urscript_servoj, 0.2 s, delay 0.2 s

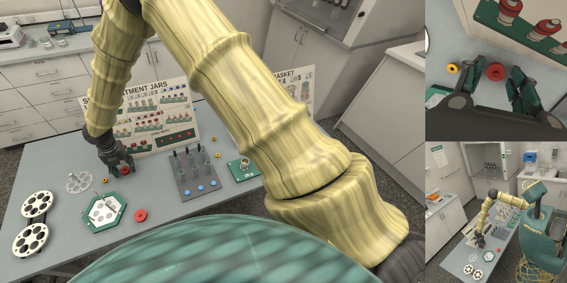R joints 120 -15 34 97 -43 -32 65, 634 186 906, 0 0 -100, 6 -100 0, 55. Torso joints 759. Base. Head -20 51. Camera 122 -25 1601, 59 -21 -78, -34 -94 0
servoj([2.1011, -0.2704, 0.5848, 1.6968, -0.7524, -0.5611, 1.1410])
rq_move(130)
set_torso([0.759])
set_base([0.000, 0.000, 0.0000])
set_head([-0.3427, 0.8955])

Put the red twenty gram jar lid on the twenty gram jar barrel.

servoj([2.0915, -0.2671, 0.5858, 1.6968, -0.7709, -0.5591, 1.1543])
rq_move(221)
set_torso([0.760])
set_base([0.000, 0.000, 0.0002])
